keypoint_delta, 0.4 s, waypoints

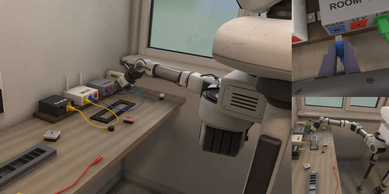R -125 469 1303, -62 72 32, 45 0 89, 14. Base. Camera 519, 3 35 94, 100 -8 0

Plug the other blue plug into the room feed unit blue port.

R488499505505500514492500489
